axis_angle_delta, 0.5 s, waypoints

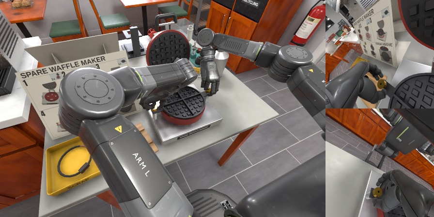R 531 -142 902, -1 1 -100, -97 22 1, 33, tips 15 23 125, 24 71 125, 6 71 125, -10 40 66, -22 39 60. L 532 134 903, 0 0 -100, -49 -87 0, 33, tips 14 -23 124, 24 -71 125, 6 -71 125, -10 -41 66, -21 -39 60. Base. Camera 133 266 1394, 59 -25 -77, -39 -92 0

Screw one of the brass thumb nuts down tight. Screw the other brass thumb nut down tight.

right position: 0.0 -0.1 0.1; rotation: -0.39 -0.11 0.91 2.0; gripper: 2.9; thumb: 0.0 0.5 -0.1; index: 0.0 -0.2 0.0; middle: 0.0 -0.3 0.0; ring: 0.0 0.0 0.0; little: 0.0 0.1 0.0
left position: -0.2 0.0 0.0; rotation: 0.11 0.22 0.97 1.9; gripper: 2.9; thumb: 0.1 -0.4 0.0; index: 0.0 0.3 0.0; middle: 0.0 0.2 0.0; ring: 0.0 0.0 0.0; little: 0.0 0.0 0.0
base: 0.0 0.0 0.0
